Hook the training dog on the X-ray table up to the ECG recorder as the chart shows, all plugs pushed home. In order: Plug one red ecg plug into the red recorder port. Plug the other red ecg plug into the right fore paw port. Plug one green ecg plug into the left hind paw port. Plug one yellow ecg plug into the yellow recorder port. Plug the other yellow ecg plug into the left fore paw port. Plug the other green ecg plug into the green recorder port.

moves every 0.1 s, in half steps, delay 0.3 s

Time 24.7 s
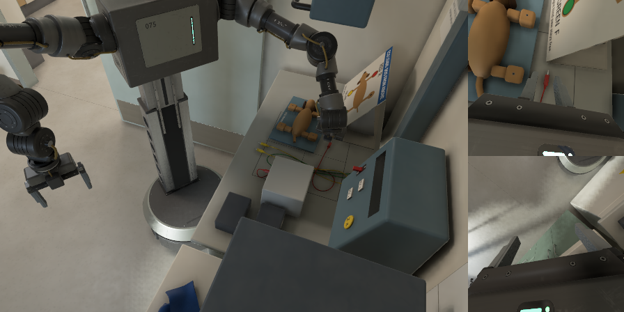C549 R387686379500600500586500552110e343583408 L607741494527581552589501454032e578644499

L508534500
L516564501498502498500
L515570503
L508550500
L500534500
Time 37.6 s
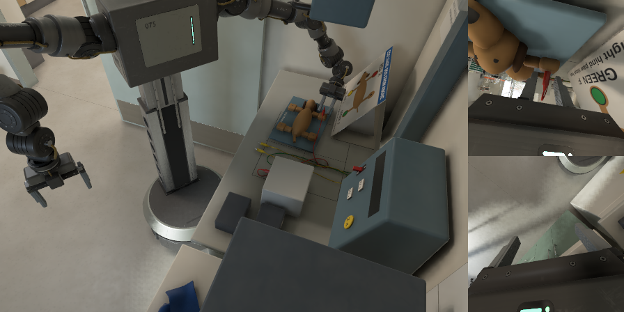C549 R387686379500600500586500552110e343583408 L607745535459559430586500450032e582654583

L509490513
L521472537
L533450542497500494500e496484523
L535432524491496485500
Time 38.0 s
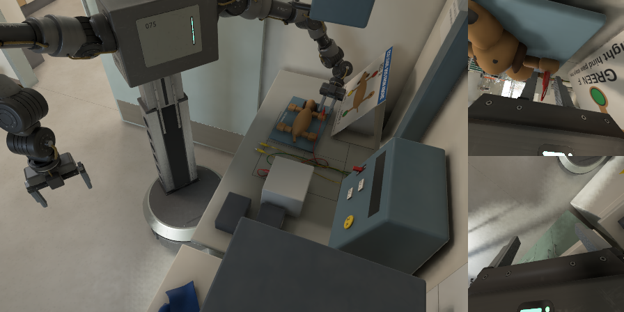C549 R387686379500600500586500552110e343583408 L608745535459558430586500450032e582654583

L530426488488494478500
L520432457486494472500
L511444433485494466500
L504454418488496460500
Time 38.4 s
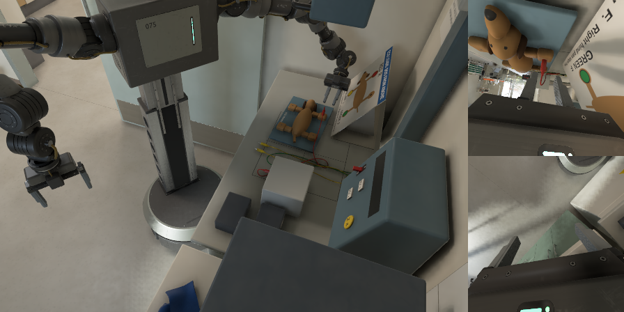C549 R387686379500600500586500552110e343584408 L614735541464558427587493451032e582650587

L500462406493498454500
L496474397499502451500
L493490393506506448500
L491504390514510446500
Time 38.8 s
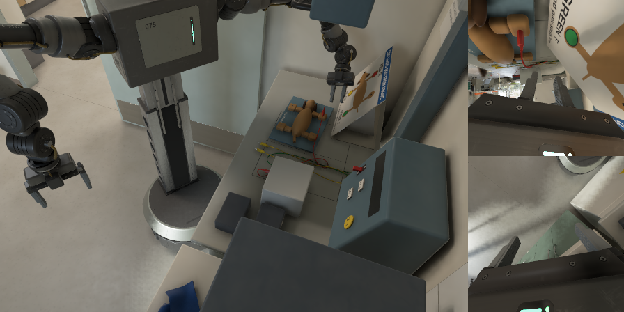C549 R387687379500600500586500552110e343583408 L616724527481558421583467456032e583634592

L489516392521514449500
L493522400525516450500
L496526409529516451500
L500528416531518451500
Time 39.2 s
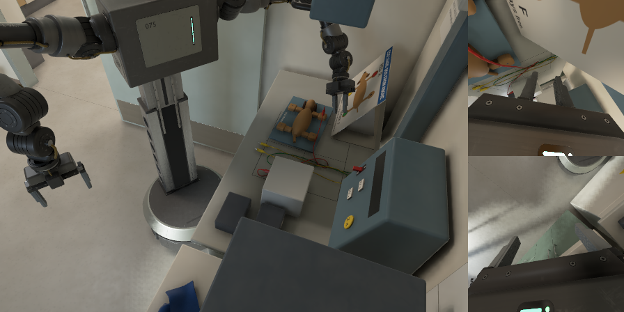C549 R387686379500600500586500552110e343583408 L615722505500566425564443449032e583630593

L505526422532518453500
L510522427533518453500e518538417
L515518432534518455500e514538416
L516518438536518456500e512532406
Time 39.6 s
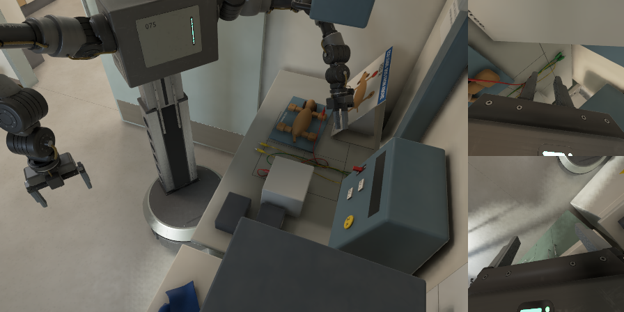C549 R387686379500600500586500552110e343583408 L614728487515577438536438431032e587636581

L521516441536518456500
L524514444536518456500
L526514446537516458500
L528514448539516458500
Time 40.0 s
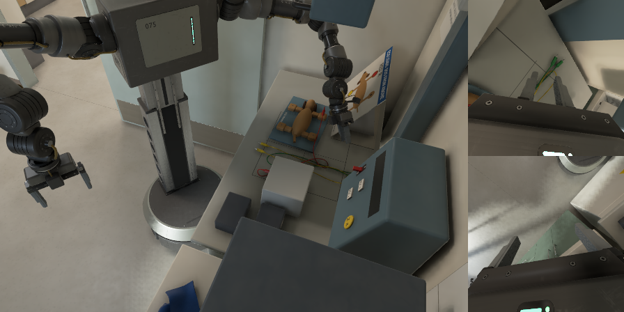C549 R387686379500600500586500552110e343583408 L617732474533583455508450414032e591644564

L529514449539516460500
L528518454538514464500
L525522462531510471500
L521528471522508477500
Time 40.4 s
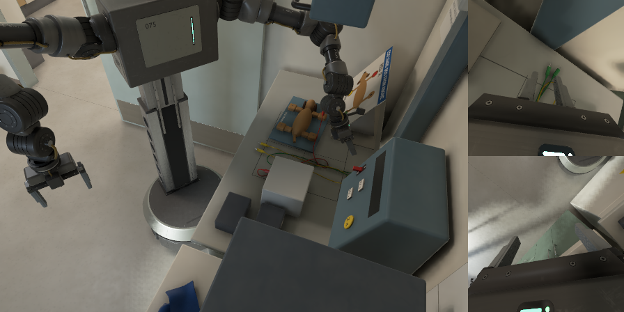C549 R387686379500600500586500552110e343583408 L623734463553580471484475404032e591648543

L515526485513504485500
hold
hold
hold
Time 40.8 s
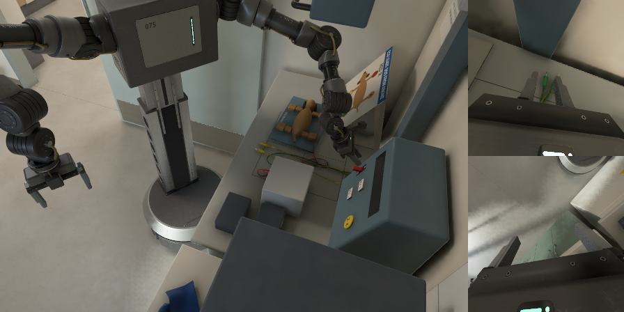C549 R387687379500600500586500552110e343583408 L627739455565573481474498403032e587652525

hold
hold
L505538493500498502487
L509572486500496502500
L508576488500496502500
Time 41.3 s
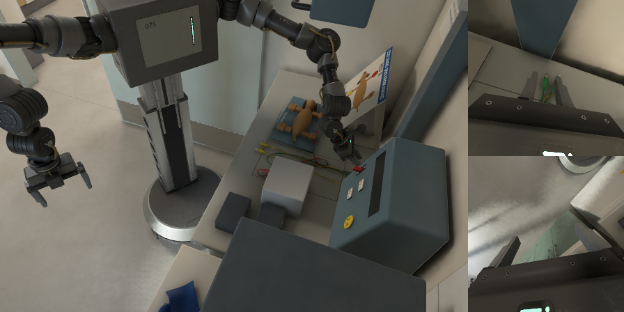C549 R387686379500600500586500552110e343583408 L628740455566573482474500403032e585654522

L503554493
L500534500500500500500
L498522502
hold
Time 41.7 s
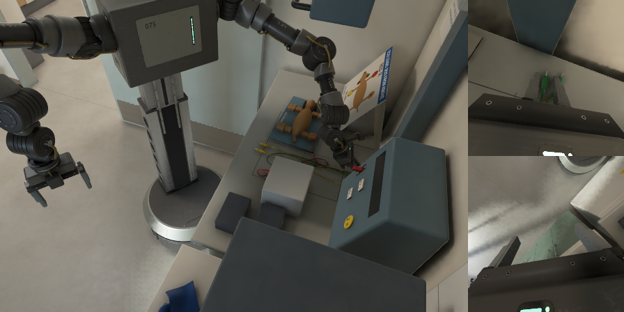C549 R387686379500600500586500552110e343583408 L629750453566573484476500403019e581660517

hold
hold
hold
L500500500
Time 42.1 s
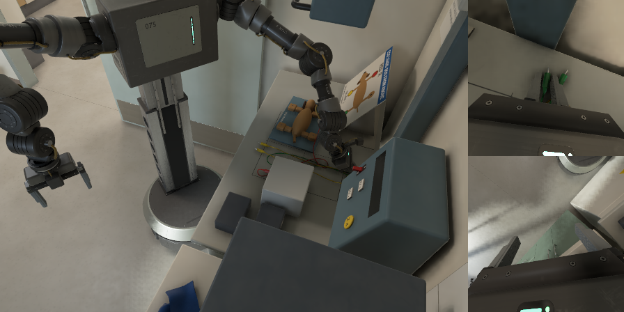C549 R387686379500600500586500552110e343583408 L629755453566573484476500403019e579663515

hold
hold
L500500500500500500481
hold
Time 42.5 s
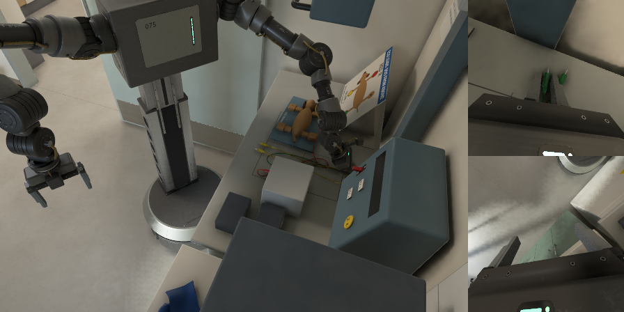C549 R387686379500600500586500552110e343583408 L629755453566573484476500403019e579663515

hold
hold
hold
hold
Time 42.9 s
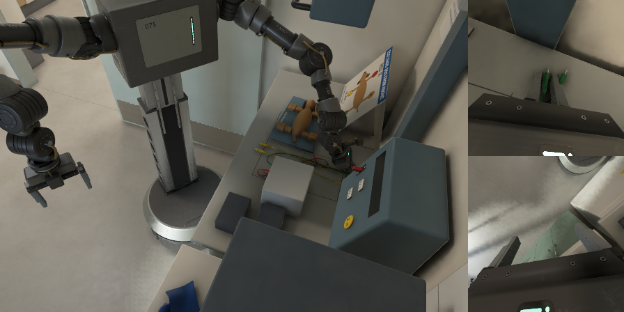C549 R387686379500600500586500552110e343583408 L629755453566573484476500403018e579663515

L498466502
L493434507501502506500
L476426525503506524500e542438547
L454448548506510542500e540442557
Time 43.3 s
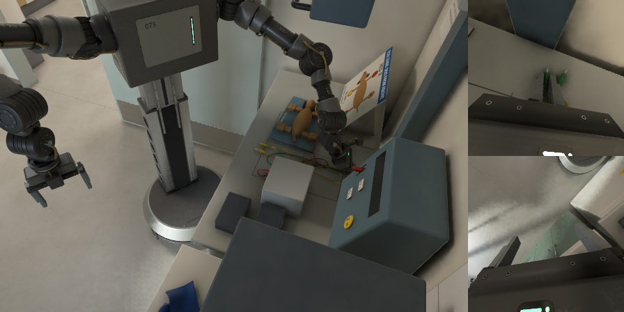C549 R387686379500600500586500552110e343583408 L629755453566574484476500403011e579663515

L439466561508512553500
L429478565509512557500
L423478566510510559500
L418474571512508561500
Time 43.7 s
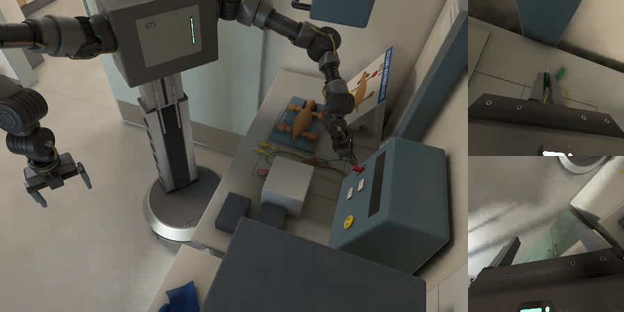C549 R387687379500600500586500552110e343583408 L623743459551585483472498404011e586653524

L413468574512504561500
L408462579514502560500
L406460580514500558500e508472543
L404458580513498557500e508472541
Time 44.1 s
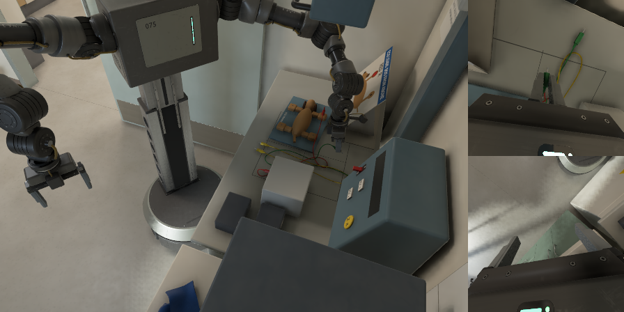C549 R387686379500600500586500552110e343583408 L608738473513598487468492406011e591646536

L404462580513496557500e505476544
L404468582514494558500e502480542
L403480588514494558500e503490538
L407492588517494556500e498496531
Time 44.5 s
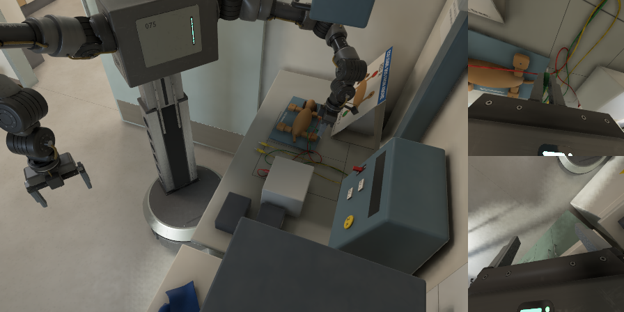C549 R387686379500600500586500552110e343583408 L589730488475597495472488405011e592641545

L419506583521494547500e497510517
L430518577524496540500e496518501
L445526564524498528500e496522491
L462526546520498519500e498516482
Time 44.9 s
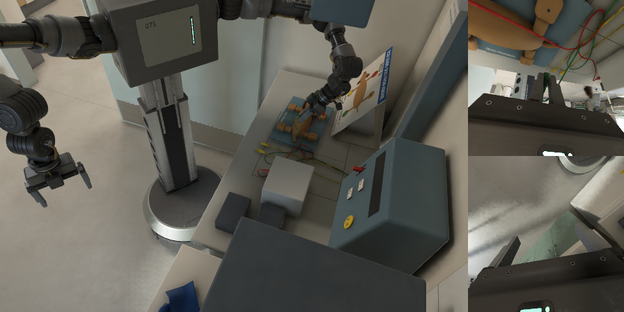C549 R387686379500600500586500552110e343583408 L570727505442581502481489402011e593639553

L479518527514500509500
hold
L498500502
hold
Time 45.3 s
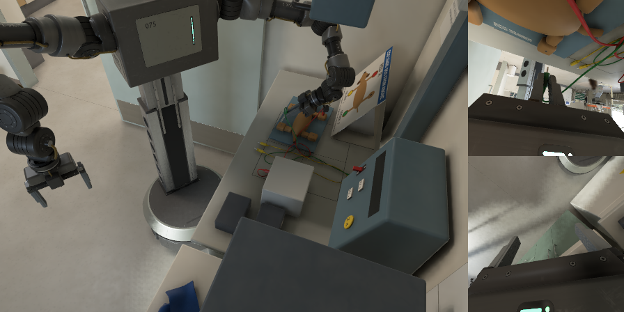C549 R387686379500600500586500552110e343583408 L560732516428568512484500401011e592642552

hold
L494516503
L489532508498500500500
L489538508
L493532505
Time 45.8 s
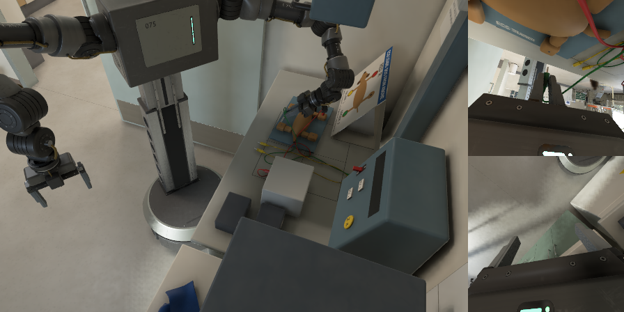C549 R387686379500600500586500552110e343583408 L560732517428568513484501401011e592643551

L496524503498500500500
L498520502
L500514500
L500512500
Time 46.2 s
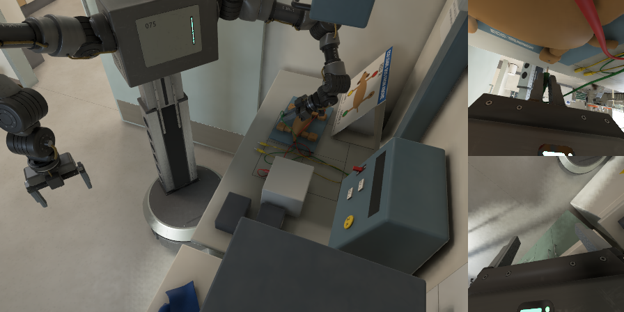C549 R387686379500600500586500552110e343583408 L558739518427568512484501401011e591646551

L498512500
L498512500
L500508500
hold
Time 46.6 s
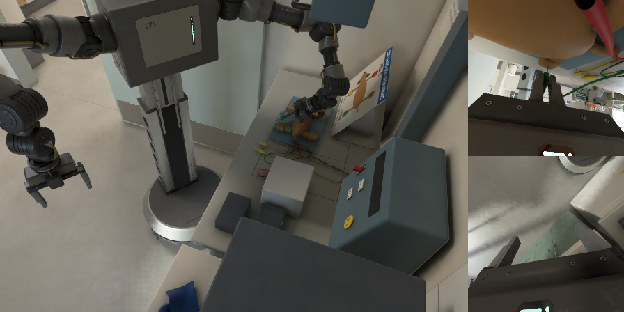C549 R387686379500600500586500552110e343583408 L558742519427567512484500401011e591648550

hold
L500500502500500502500
L500502500501500504500
L500512500501500504500
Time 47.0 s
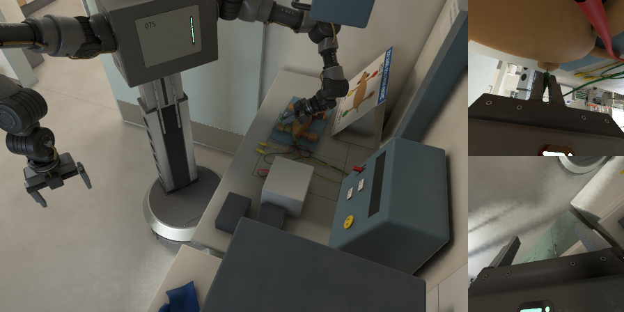C549 R387687379500600500586500552110e343583408 L558743518427567512484500401011e591649549

L500524500
L498528500
L498526500
L498520500
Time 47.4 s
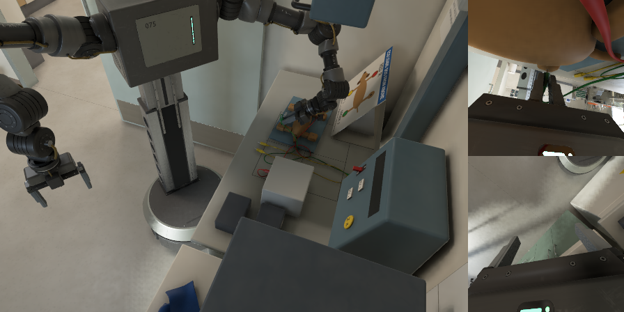C549 R387686379500600500586500552110e343583408 L558744518425565512484500401011e590650547

hold
hold
L498518500
L498506500
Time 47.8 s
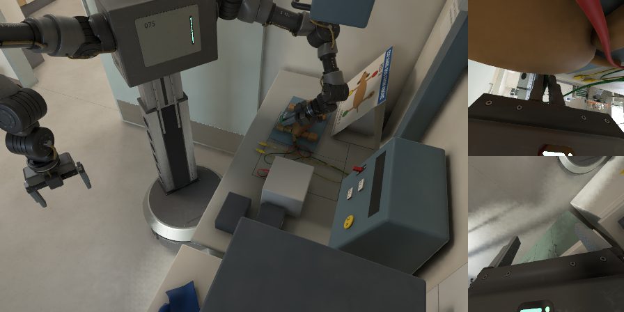C549 R386687379500600500586500552110e343583408 L558746518424564512484500401011e590652545

L498496500
L498494500
hold
hold
hold
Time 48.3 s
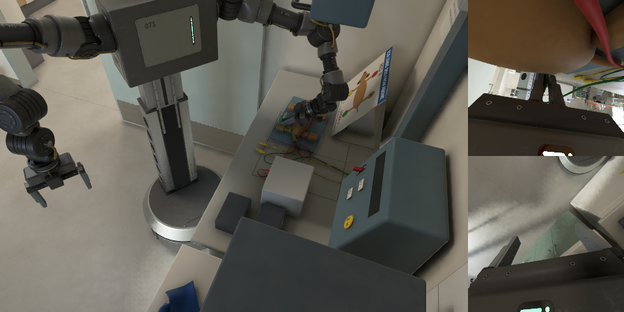C549 R387687379500600500586500552110e343583408 L558746518425565512484500401011e590652546

hold
L500494500500500502521
hold
hold
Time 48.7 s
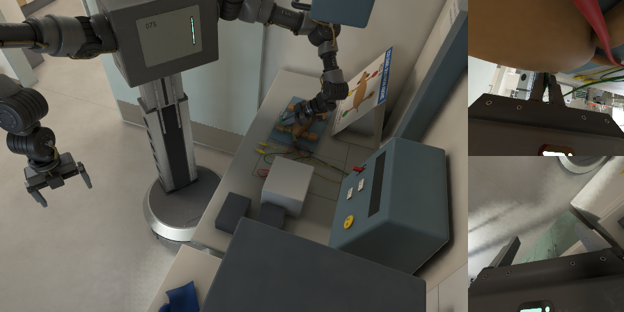C549 R387686379500600500586500552110e343583408 L558746518426566512484500401011e590651547

hold
hold
hold
hold
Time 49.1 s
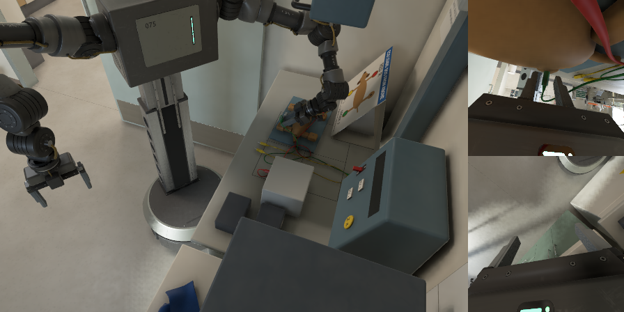C549 R387686379500600500586500552110e343583408 L558745518425566512484500401032e590651547

hold
L514488499
L540468494
L551446480499500496500
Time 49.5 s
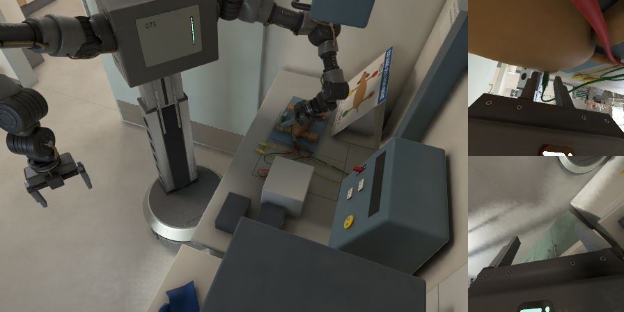C549 R387686379500600500586500552110e343583408 L558745518425565512484500401032e590651547

L541430459494504491500e514436487
L507434444490510482500
L472450428489516476500
L440476424488520472500
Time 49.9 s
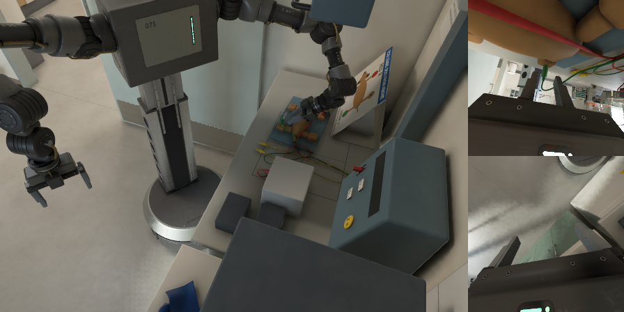C549 R387686379500600500586500552110e343583408 L565738516426567512484499401032e591647545

L424500423490522471500
L415520433492524471500
L410530438492526471500
L412530446490526469500
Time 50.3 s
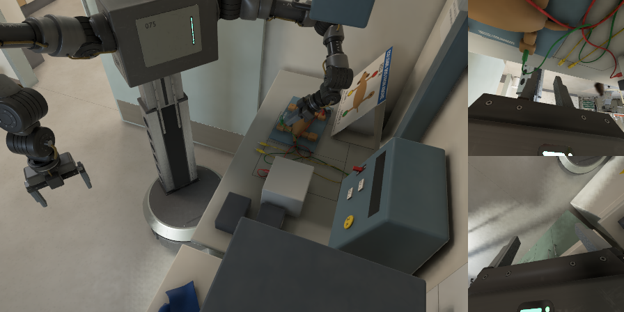C549 R387686379500600500586500552110e343583408 L559729502441579514472496404032e593638544

L417528451488522468500e476514411
L431530463488518472500
L452534475490512480500
L473532487494508489500
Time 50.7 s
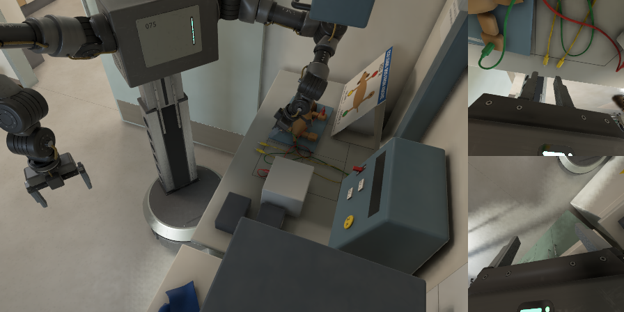C549 R387686379500600500586500552110e343583408 L541735490462591518455498411032e590642529

L491518496
L500506500500500498500
hold
L500498500500500500500
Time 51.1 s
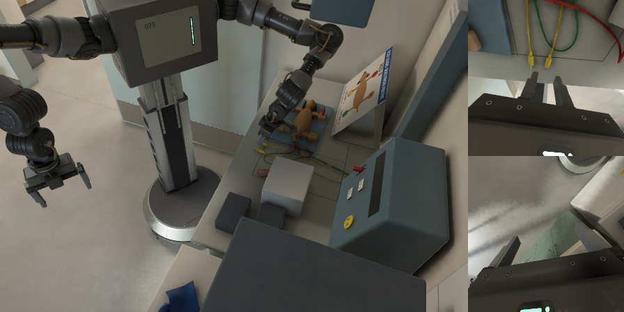C549 R387687379500600500586500552110e343583408 L532741485475596515448500415032e585646515

hold
L500500500
hold
hold
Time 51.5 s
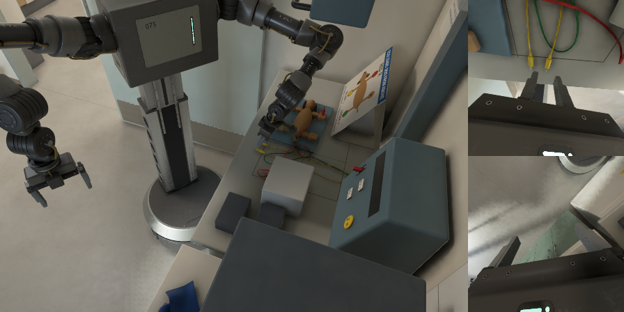C549 R387686379500600500586500552110e343583408 L533741485475596515448500415032e585646515

L498534500
L494566499500498498500
L494572501
L498550500
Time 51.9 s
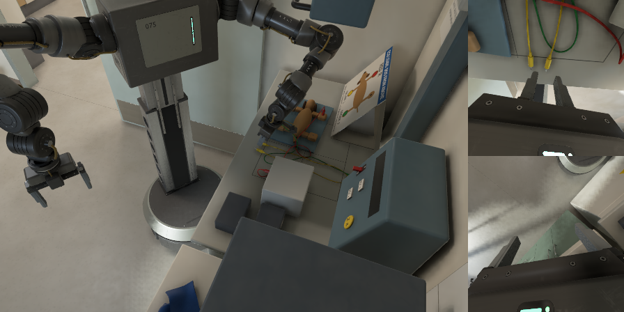C549 R387686379500600500586500552110e343583408 L533742485475596515448500415032e585646515

L502532500
L500522500
hold
hold
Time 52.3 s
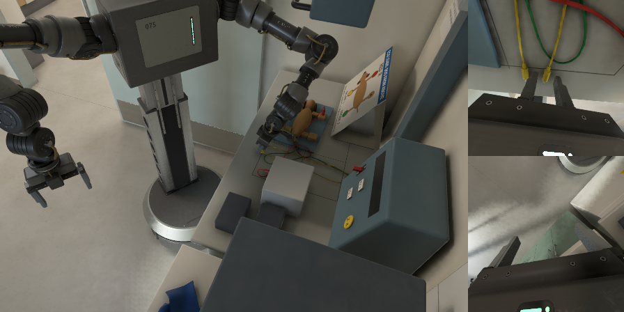C549 R387687379500600500586500552110e343583408 L532754485476596515449501414032e582654514

hold
L500500500500500500468
hold
hold
hold
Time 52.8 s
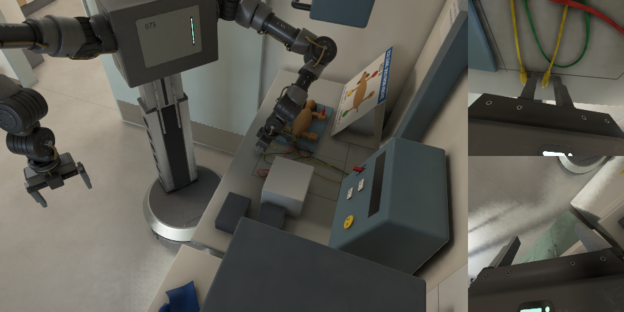C549 R387686379500600500586500552110e343583408 L532756485476596515449500414032e581656513

hold
hold
hold
hold
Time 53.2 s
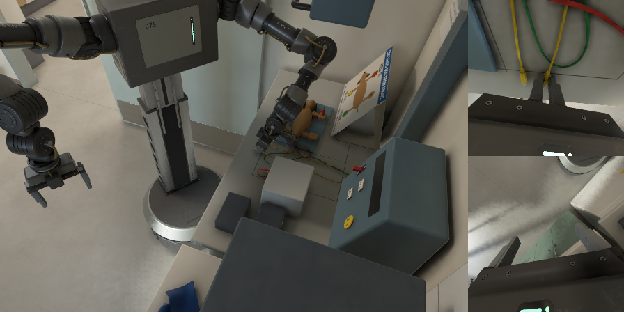C549 R387686379500600500586500552110e343583408 L532756485476596515449500414011e581656514

L500464500498502500500
L500432498496508501500
L496430491492526500500
L491454485487544498500
L490472480485556497500e491474463
L489484478485558497500e488476462
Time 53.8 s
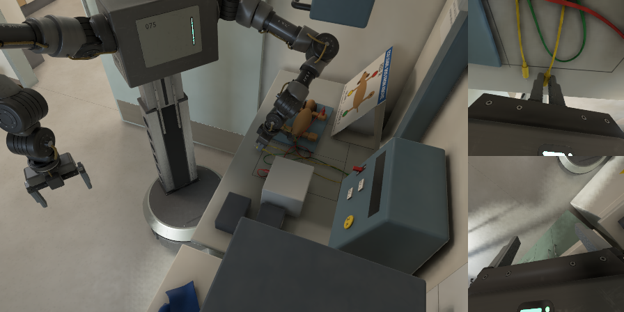C549 R387686379500600500586500552110e343583408 L532750484476596514447499415011e583652514

L488490478485558499500e484484462
L486492478485558499500e486490468
L488492478487558496500
L486492478487558496500
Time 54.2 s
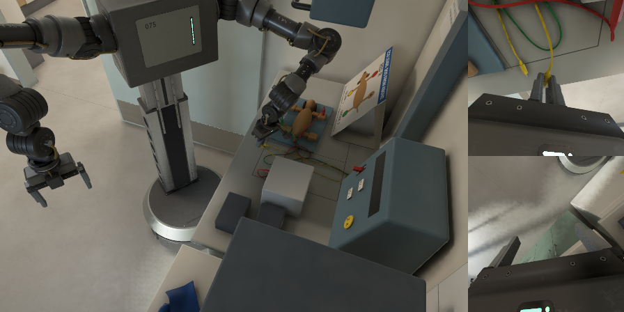C549 R387686379500600500586500552110e343583408 L530743481482598512421493439011e582646509

L484494479489558496500
L483494477489560496500
L485492476489560496500
L485490476491558496500
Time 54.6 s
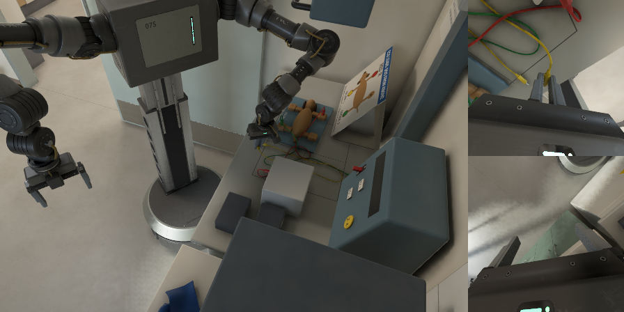C549 R387686379500600500586500552110e343583408 L527741477488599509403491476011e579644502

L483490477491558496500
L483490475491558496500
L483492475493560495500
L483492475493558493500e472484463
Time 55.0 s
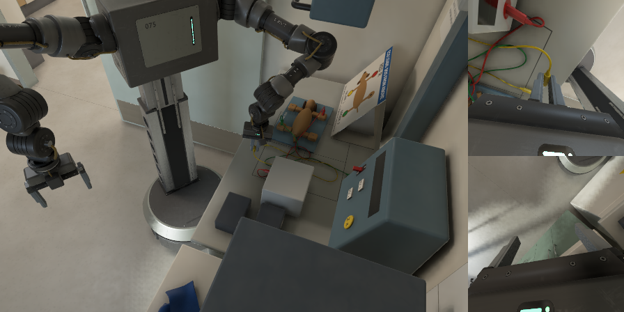C549 R387686379500600500586500552110e343583408 L524740472494600505402493518011e575643495

L484492472493558493500
L486494472494558491500
L486496472496558491500
L489496474496558489500
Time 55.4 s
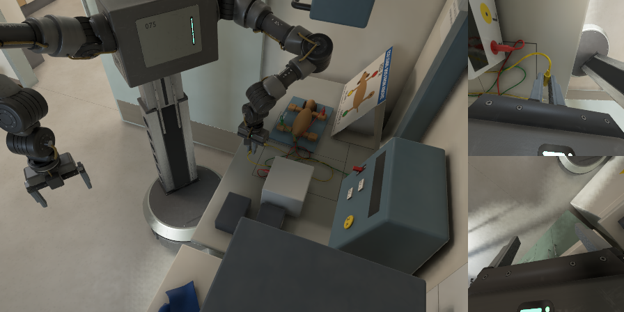C549 R387686379500600500586500552110e343583408 L521738467499600501417499556011e570640488

L493496473496558489500
L497498472497558486500
L500498471499558484500
L504496471501558484500
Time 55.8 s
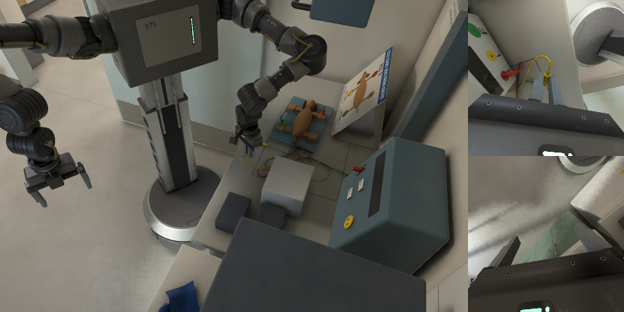C549 R387686379500600500586500552110e343583408 L518737461505600497447505585011e564638481

L513496471503558483500e468480474
L519496470505556483500
L525496471507552482500
L530496474507546482500
